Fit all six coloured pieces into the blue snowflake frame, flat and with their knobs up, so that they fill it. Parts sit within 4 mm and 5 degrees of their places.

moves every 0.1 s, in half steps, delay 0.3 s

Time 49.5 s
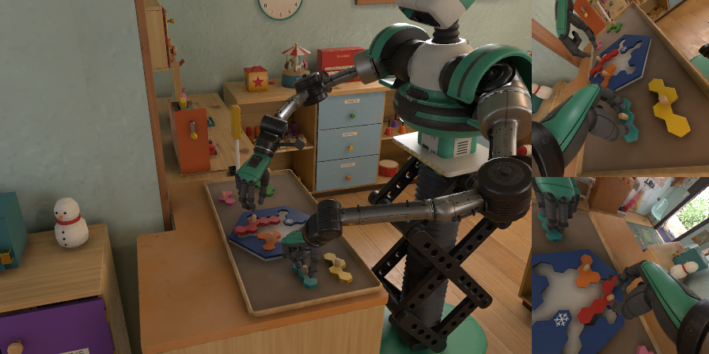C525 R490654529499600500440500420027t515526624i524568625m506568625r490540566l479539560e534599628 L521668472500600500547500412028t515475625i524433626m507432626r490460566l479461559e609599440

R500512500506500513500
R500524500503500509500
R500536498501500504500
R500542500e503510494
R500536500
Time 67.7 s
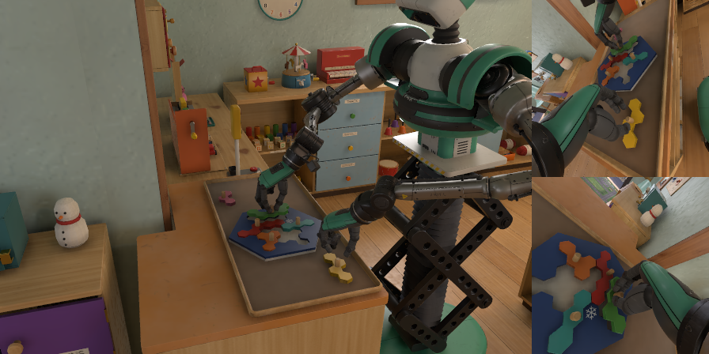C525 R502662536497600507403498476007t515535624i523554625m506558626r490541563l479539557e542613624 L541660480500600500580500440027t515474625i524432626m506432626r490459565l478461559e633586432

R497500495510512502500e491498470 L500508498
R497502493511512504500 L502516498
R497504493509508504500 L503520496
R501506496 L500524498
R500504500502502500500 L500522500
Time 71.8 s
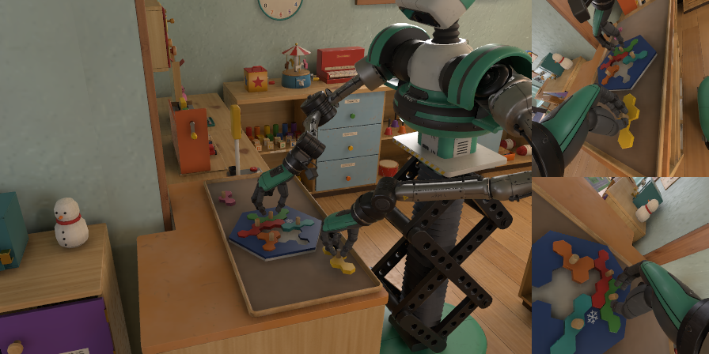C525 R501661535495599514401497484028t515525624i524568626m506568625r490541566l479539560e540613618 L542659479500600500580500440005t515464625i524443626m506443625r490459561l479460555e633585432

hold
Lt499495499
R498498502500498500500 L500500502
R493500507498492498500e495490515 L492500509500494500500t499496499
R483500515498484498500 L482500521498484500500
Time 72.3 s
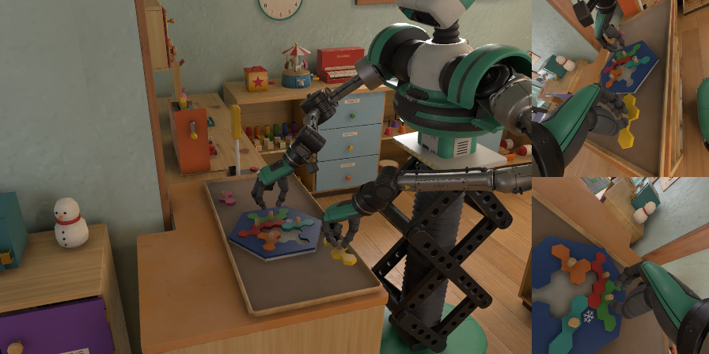C525 R501658535495599515401498484028t515525624i524568626m506568625r490541566l479539560e540612618 L542655479500600500580500440005t515464625i524443626m506443625r490459561l479460555e634583432

R468500533497468495500 L466500543498468500500m501502499r500500501l500501501
R453500549497450491500 L451500560498454500500t500497498i500502499e445548515
R440500564495436491500 L438498576498440500500t500497499
R433498571494430491500 L428496585498432502500
R430498573492428490500 L424496586499428504500r500500501
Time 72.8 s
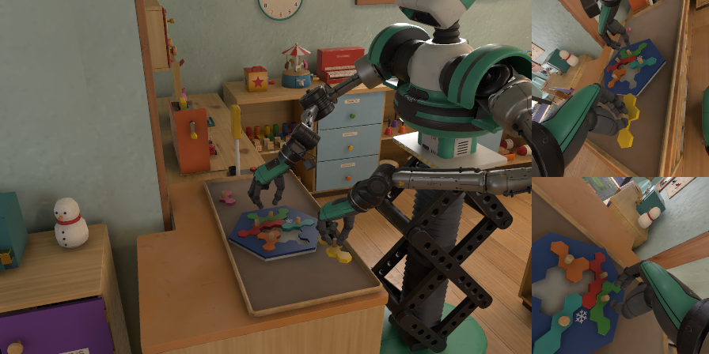C525 R496658540496599513406500467028t515525624i524568626m506568625r490541566l479539560e539608628 L537655485500600500589499454006t515464625i524444626m506443626r490459562l479460556e627590434

R429496571491428492500e498450546 L424496584499428504500i499501500l501500501
R431496567491432494500e492458523 L433498578498436502500
R434496563492436497500 L441498571498444502500
R439498560492440497500 L451502558498452502500
R441498557492442499500 L463508546498462502500t501496499
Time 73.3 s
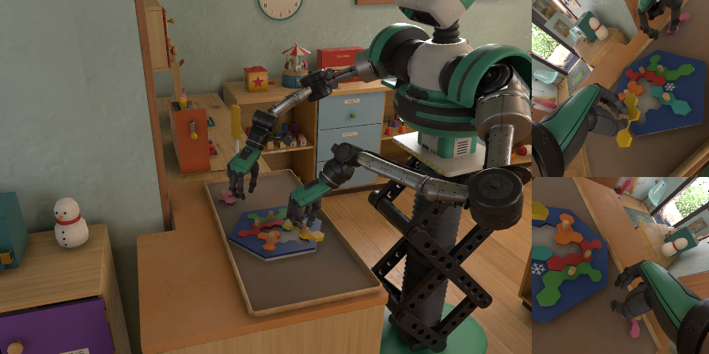C525 R479658557499600507444505417028t515525624i524568626m506568625r490541566l479539560e539596643 L518655507500600499599500513006t514465625i524444625m507443625r490459563l479461557e600611452

R455504545494450499500 L476518530498476502500
R470514529496464499500 L489528514500488502500
R485514516498480502500 L497530504500496500500e499504506
R495508505 L500522498
L500512498
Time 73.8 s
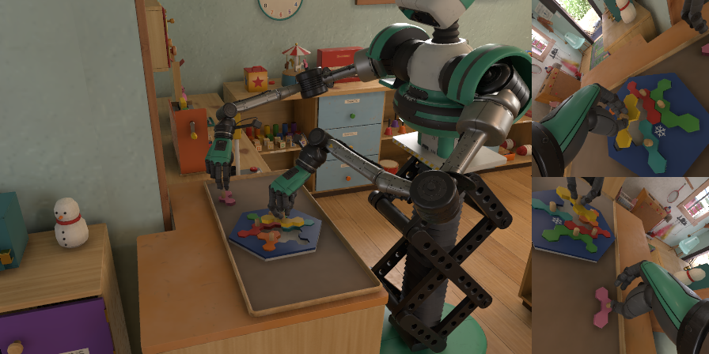C525 R464659571500600501491501400028t515525624i524568626m506568625r490541566l479539560e534596633 L507657519499600497589502546007t515465625i524443626m507443625r490459563l479461557e588618469

hold
hold
hold
R502500502 L502500502502494500500
R505502507 L501500504506486501500
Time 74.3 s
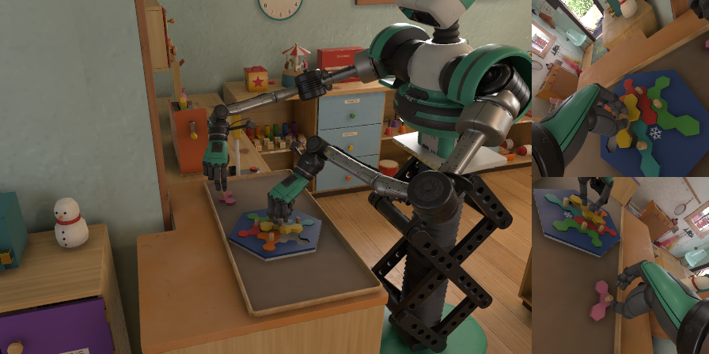C525 R463661572499600500497500400028t515525624i524568626m506568625r490541566l479539560e534597631 L507662519499600497589502546007t515465625i524443626m507443625r490459563l479461557e588618469

R506508509 L499502506506486501500
R507516507 L499504504504488501500
R504526503 L500504502
R500532500 L500506500
R500528500 L500506500
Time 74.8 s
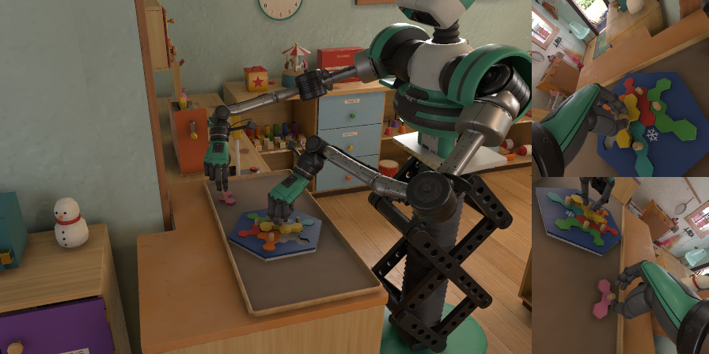C525 R464662574499600500497500400028t515525624i524568626m506568625r490541566l479539560e535597632 L507662520499600500585501553007t515465625i524443626m507443625r490459563l479461557e588619470

R500518500 L500504498
R500508500500500500500 L502504500
L502504500
L500502498
L498502498
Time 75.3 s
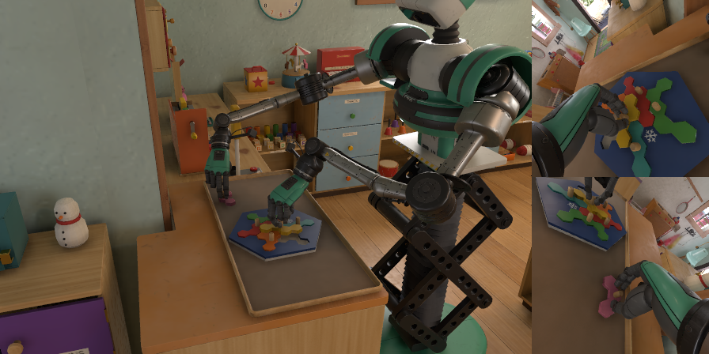C525 R464669574500600500497500400028t515525624i524568626m506568625r490541566l479539560e535600630 L507664520499600501583501555007t515465625i524443626m507443625r490459563l479461557e589620471

hold
L500500502
L499500504
L502502502
L502506500
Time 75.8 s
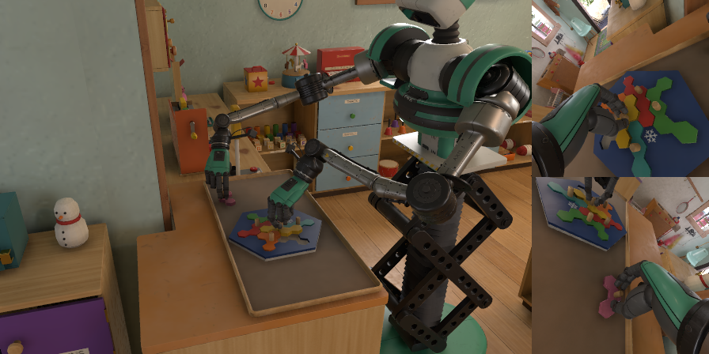C525 R464669574500600500497500400028t515525624i524568626m506568625r490541566l479539560e535600630 L507665520499600501584500555007t515464625i524443626m507443625r490459563l479461557e589620471

L500508498
L500506498
hold
hold
Rt500506500i500494500m500496501 Lt500498500i500501500m500501500
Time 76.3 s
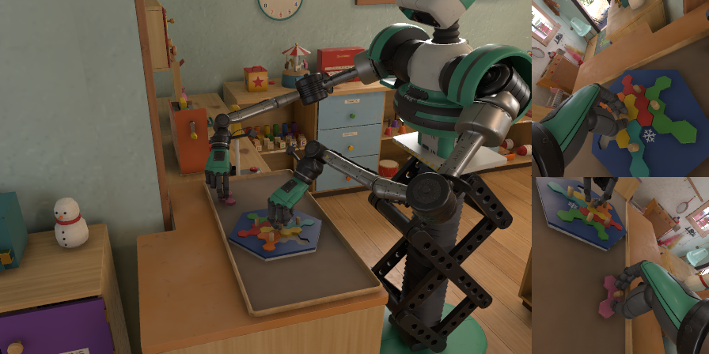C525 R464669574500600500497500400028t515525624i524568626m506568625r490541566l479539560e535600630 L507666520499600501584501555006t515464625i524443626m507443625r490459563l479461557e589620472

Lt500501500i500501500m500501500
Rt500505500i500494500m500495500 Li500499500m500499500
Rt500505500i500493500m500494500 Lt500502500i500498500m500498500
Rt500504500i500494500m500494500 Lt500502500i500497500m500497500
Rt500505500i500493500m500494500 Lt500503500i500497500m500497500
Rt500505500i499493500m500494500 Lt500507500i500492500m500492500r500500501l500500501
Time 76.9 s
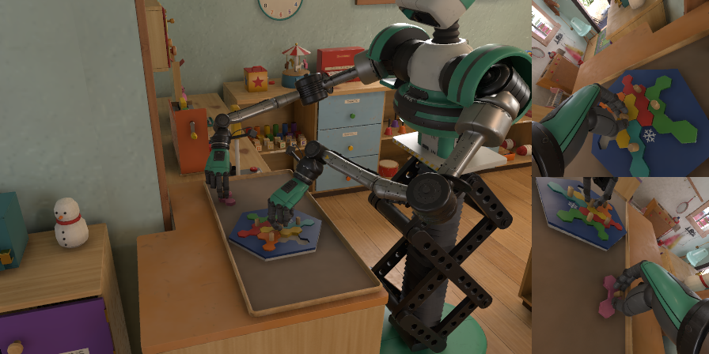C525 R464669574500600500497500400015t515532625i524560626m506563626r490541566l479539560e535600630 L507666520499600501584501555009t515466625i524442626m507442625r490459563l479461557e589620472

Rt500501499i499496499m500498499 Lt500507500i500492500m500492500r500500502l500500502
Rt500504498i499498498m500497498r500500499l500500499
Rr500500497l500500497
Rt501508499i500499499m500495499 Lr500501501l500500501
Rt500507499r500500497l501500497
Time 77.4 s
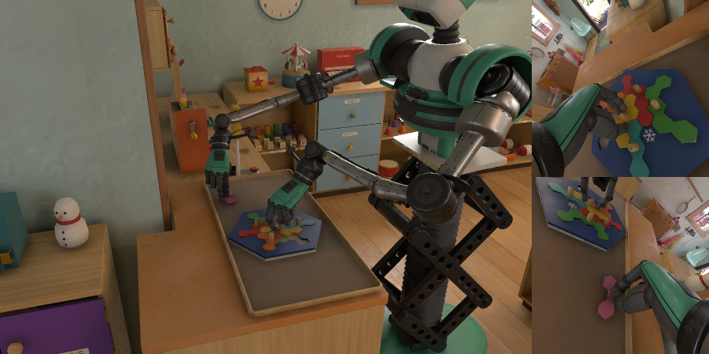C525 R464669574500600500497500400005t515534624i523551626m507558626r490541565l479539559e535600630 L507666520499600501584501555026t515474625i524433626m507433625r490459565l479461559e589620472

hold
hold
R500494500 L500496500
R500482500 L500488500
R500464500 L500476500
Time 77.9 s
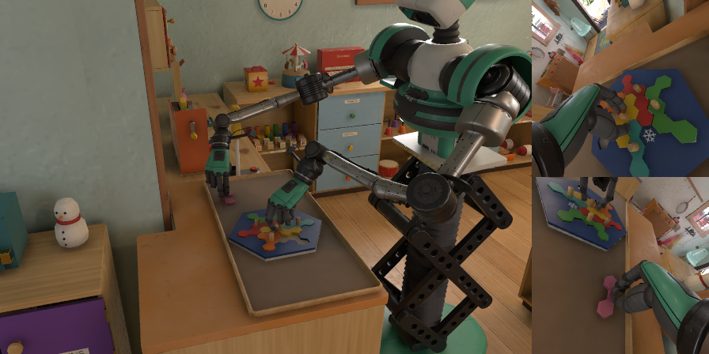C525 R464669574500600500497500400004t515536625i523552625m507558627r491541562l479539556e535600630 L507666520499600501584501555027t515474625i524432626m507432626r490460566l479461559e589620472

R502446500 L502462500
R502442502e496474522 L502460500
R502456500m499494497r499501499l500501499 L500470500
R500474500 L500482500
hold
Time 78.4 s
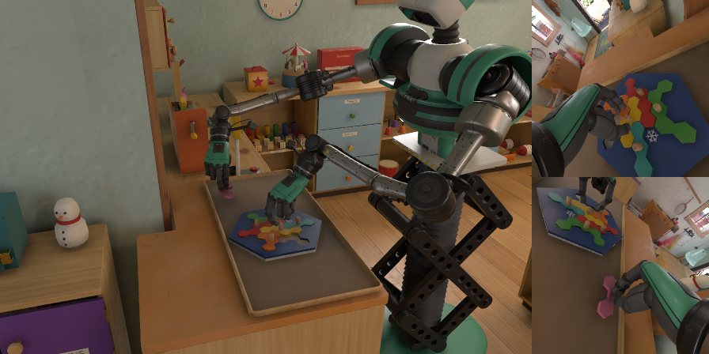C525 R464660574499600500497500400004t515536625i523552625m507558627r491541562l479539556e535597633 L507660520499600501584501555027t515474625i524432626m507432626r490460566l479461559e588619471

R500496500
hold
hold
hold
R508500491500508500500 L504478489500504500500
R516500480500518500500t499505499i500500499 L511456473500510500500e506480465
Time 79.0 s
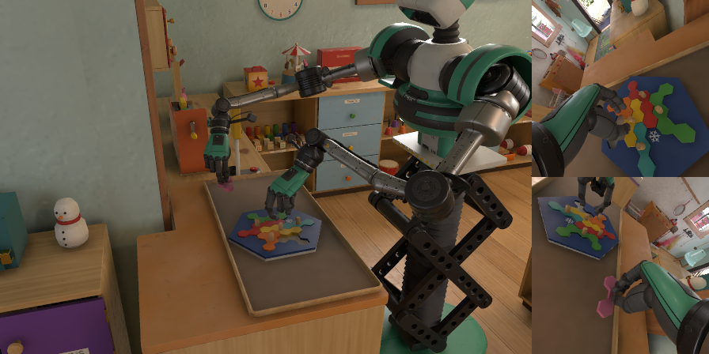C525 R464656574500600500497500400004t515536625i523551625m506558626r490541561l479540555e535594635 L507657520499600501583500555027t515474625i524432626m507432626r490460566l479461559e588618471

R531500465502532500500m500495498r500500501l500500501 L521454449500520500500e525474437
R546498449502546500500i500501500 L531466428498530500500e549472419
R556498437500556500500t499505498m500496498 L537482415500534500500e571468411
R561500434498560500500r500500501l501499501 L538492411500536500500
R561500432498562500500t499504499i500498500e509512506 L538498409500536498500
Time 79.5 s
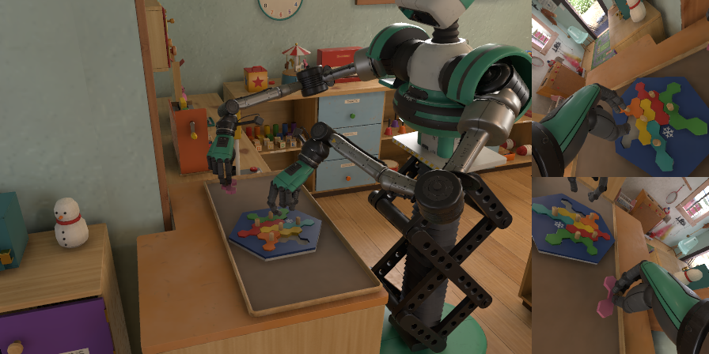C525 R468656569500600501480501402004t515535625i523551625m506558626r490541561l478540555e537595639 L510650512499600501589501546027t515474625i524432626m507432626r490460566l479461559e590615464

R561502430500564498500 L538500409500538500500
R562500428500566500500 L539500405500538500500
R564500424500570500500 L542500400500540500500
R567500420500574500500r500500501 L543500394500544500500
R567500420502576502500i500501500 L544500392500544500500
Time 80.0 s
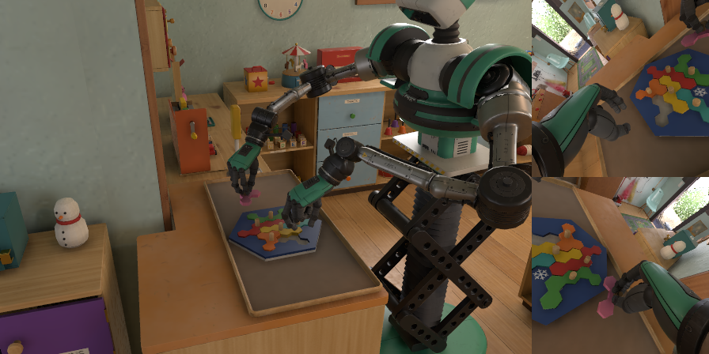C525 R486656549500600502427501432004t515535625i524551625m506558626r490541562l479539556e539598642 L522648486500600500599500511027t515474625i524432626m507432626r490460566l479461559e617601439

R569502421504576503500l500500501 L541500396500540500500
R569502419502576500500e500540364 L535500405500536500500
R569502421502574500500 L528500420500530500500
R564500426504568501500 L520500445500522500500
R558502437504560501500 L513500470500514500500
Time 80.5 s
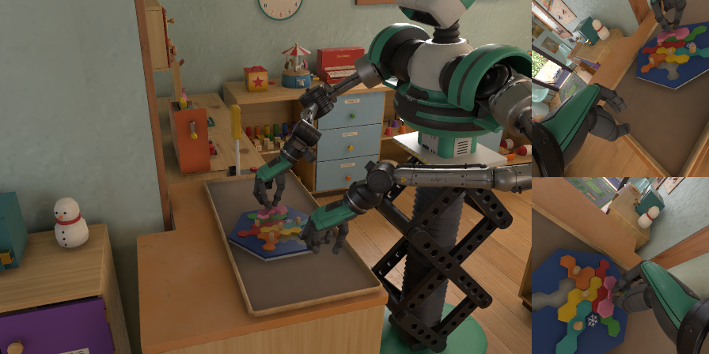C525 R504656528499600501400499492005t515535625i524552625m507558626r490541563l479539557e539611615 L533648459500600500596500473027t515474625i524432626m507432626r490460566l479461559e636582432

R545508453502546500500 L506500489
R530518471502530500500
R513526486
R503528496
R500524500500500498500
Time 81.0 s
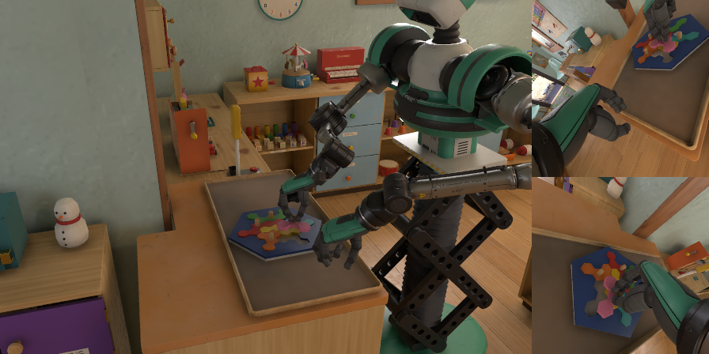C525 R517657514498600502407498537005t515535625i524552625m507558626r490541563l479539557e545615591 L536648451500600500593500462027t515474625i524432626m507432626r490460566l479461559e639578432

R502516500
R502506500500500500500
hold
hold
R498498500498502500500
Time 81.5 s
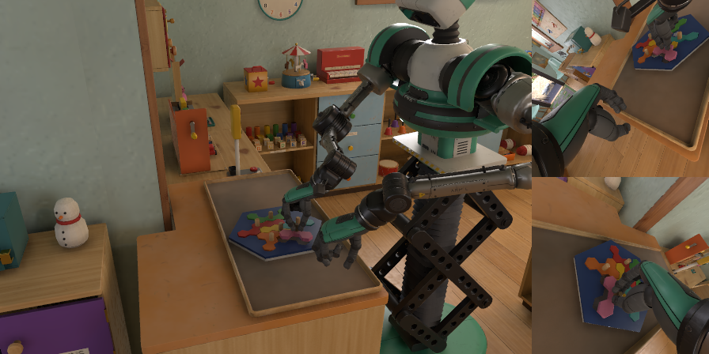C525 R518663513499600503409498540005t515535625i524552625m507558626r490541563l479539557e548617587 L536648451500600500593500462027t515474625i524432626m507432626r490460566l479461559e639578432

R494496497
R492494497494502501500
R491492496492504501500
R492494497494504501500
R494496497496502501500
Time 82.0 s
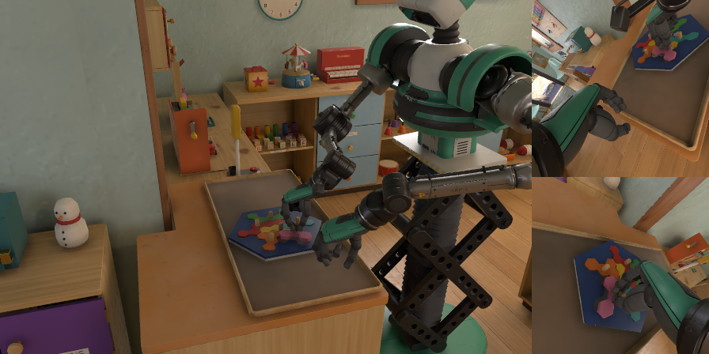C525 R517662513499600502409498541005t515535625i524552625m507558626r490541563l479539557e548617587 L536648451500600500593500462027t515474625i524432626m507432626r490460566l479461559e639578432

hold
hold
hold
R500504502
R500506502500502498500
R500508500
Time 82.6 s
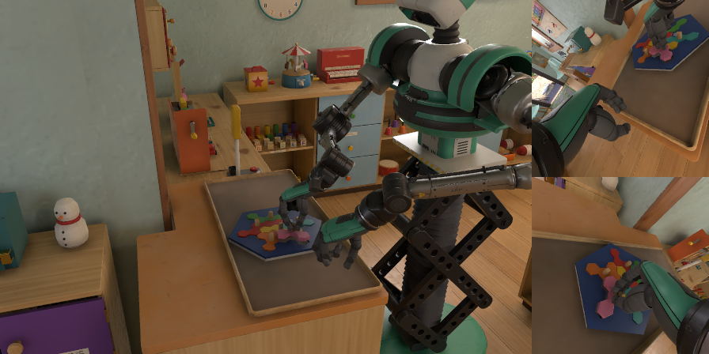C525 R516661512498600497410499543005t515535625i524552625m507558626r490541563l479539557e548617587 L536648451500600500593500462027t515474625i524432626m507432626r490460566l479461559e639578432

R500506500
R500504500
R502504500
R502506500
R502506500
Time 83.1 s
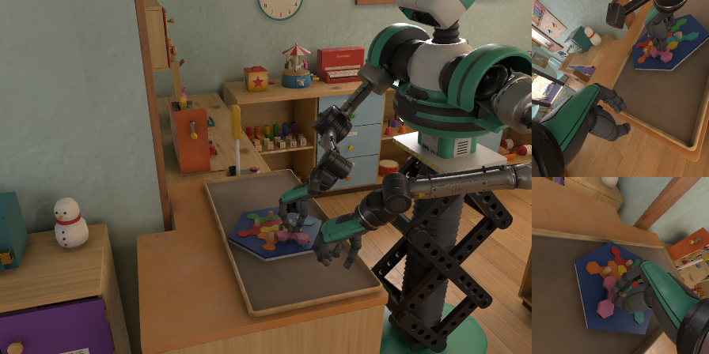C525 R515663512499600497410500544005t515535625i524552625m507558626r490541563l479539557e548617587 L536648451500600500593500462027t515474625i524432626m507432626r490460566l479461559e639578432

Ri500499500m500497499
R498500498e496494501
R498500500
R498500502
R499502504
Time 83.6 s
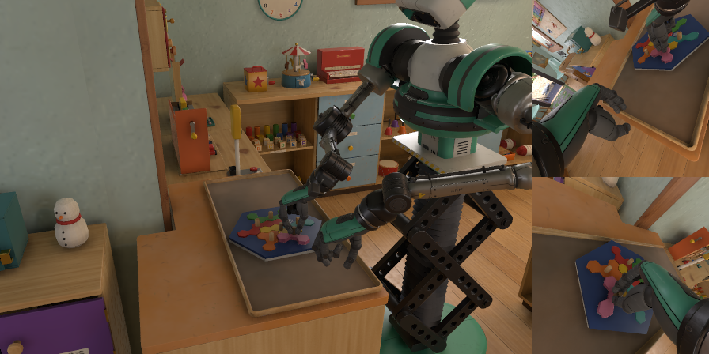C525 R516664512499600497410500544005t515535625i524552625m507558626r490541563l479539557e548617587 L536648451500600500593500462027t515474625i524432626m507432626r490460566l479461559e639578432

hold
R502504500
R502508498
R500508498
hold
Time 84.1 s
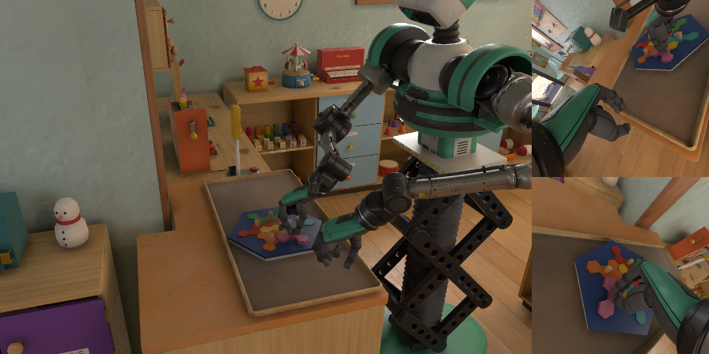C525 R515665512499600497410500544004t515535625i524551625m507558626r490541563l479539557e548617587 L536648451500600500593500462027t515474625i524432626m507432626r490460566l479461559e639578432

hold
Rt500503499m500497499
Rt500501500m500499500
Rt500499500i500501500m500501500
Rt500499500i500502500m500501500
Rt500498500i500503500m500502500
Rt500497500i500503500m500503500
Rt500495499i500507500m500505499
Rt500491499i500513500m500509499r500500502l500500501
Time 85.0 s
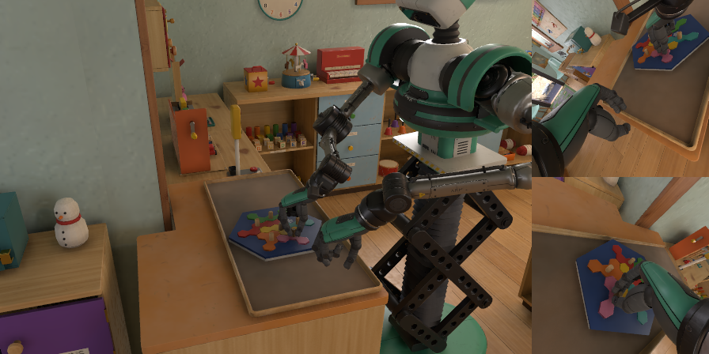C525 R515666512499600497410500544007t515534625i524552625m507559627r490541563l479539557e548617587 L536648451500600500593500462027t515474625i524432626m507432626r490460566l479461559e639578432

Rt500494499i500512500m500506499l500500502
Rt500497500
Rr500499501
hold
R500496500
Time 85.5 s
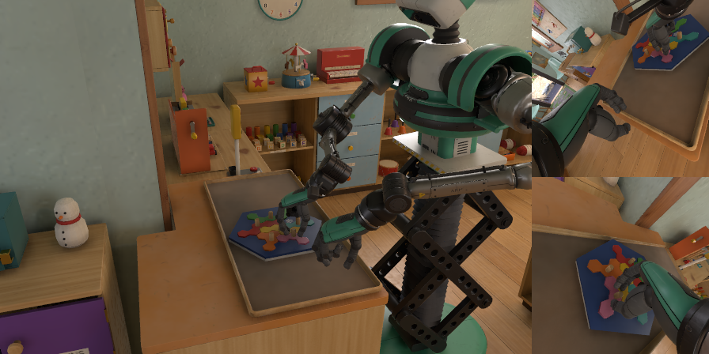C525 R515666512499600497410500544027t515525624i524566625m507568625r490541565l478539559e548617587 L536648451500600500593500462027t515474625i524432626m507432626r490460566l479461559e639578432

R500486500
R500470500
R499446504500498500500
R498430510500496500500
R495432530500492500500
R487446551500486500500e469488558
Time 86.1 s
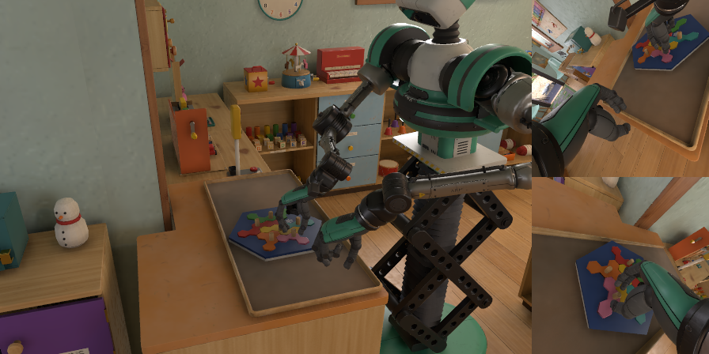C525 R515661512499600497410500544027t515525625i524567625m507568625r490540566l478539559e547616587 L536648451500600500593500462027t515474625i524432626m507432626r490460566l479461559e639578432

R480468578502476500500e469490592
R475486597502468500500t500498500i500503500m499502500e479494620
R472496611502466500500t500492500i500509500m499508500e490490636
R472500615502466500500t500489500i500511500m500511500e501482642
R472500615502464500500e513470643
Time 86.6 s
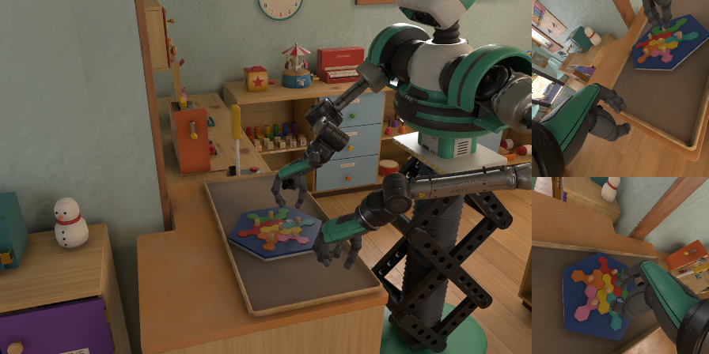C525 R512648525499600497405500531027t515525625i524568625m507568625r490540566l478539559e540614606 L536648451500600500593500462027t515474625i524432626m507432626r490460566l479461559e639578432

R472500611502464498500e524460638
R476498601502468500500
R478498588502472500500
R485498564502480500500
R489498539500488500500
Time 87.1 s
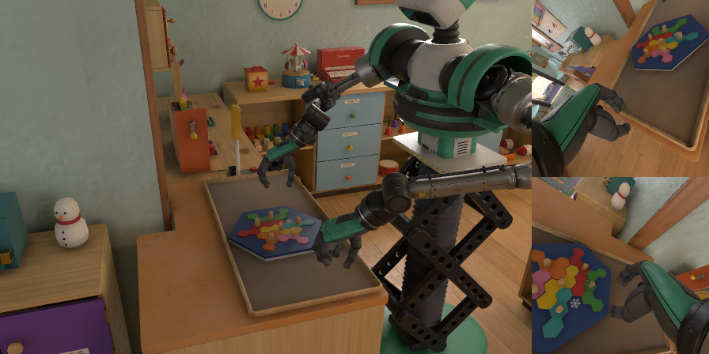C525 R504648554500600499400500499049t515515625i524579625m507579625r490540566l478539559e544605643 L536648451500600500593500462027t515474625i524432626m507432626r490460566l479461559e639578432

R495500517
hold
hold
hold
hold
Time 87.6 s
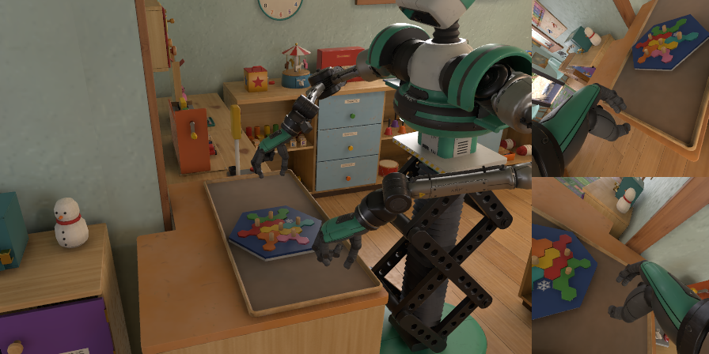C525 R501648566500600500401500485050t515514625i524579625m507579625r490540566l478539559e548600653 L536648451500600500593500462027t515474625i524432626m507432626r490460566l479461559e639578432

hold
hold
hold
hold
hold
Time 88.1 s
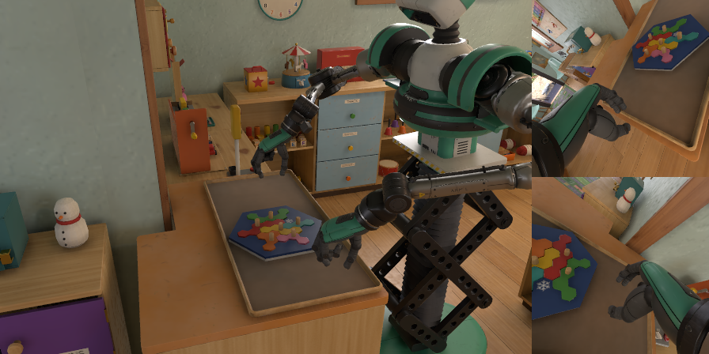C525 R501648566500600500401500486050t515514625i524579625m507579625r490540566l478539559e548600653 L536648451500600500593500462027t515474625i524432626m507432626r490460566l479461559e638578432

hold
hold
hold
hold
hold
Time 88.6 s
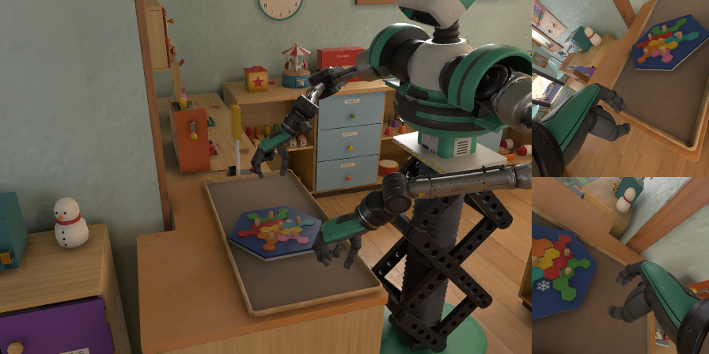C525 R501648566500600500401500486050t515514625i524579625m507579625r490540566l478539559e548600653 L536648451500600500593500462027t515474625i524432626m507432626r490460566l479461559e638578432

done
